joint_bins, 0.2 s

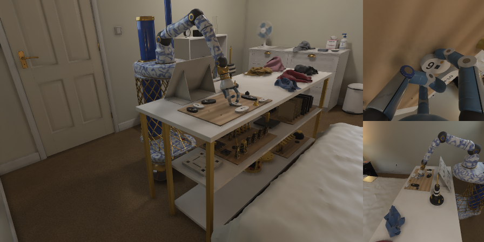R joints -5 61 -2 87 5 11 -2, 660 32 780, 35 1 -94, 94 1 35, 45, tips 0 29 102, 27 16 147, -27 15 147. Torso joints 582. Base. Camera 1458 -1053 1249, -70 59 -40, 66 75 -5

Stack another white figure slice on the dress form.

128 128 128 128 128 128 128 48 128 128 128 123 124 128 134 125 127 128 128 128 128
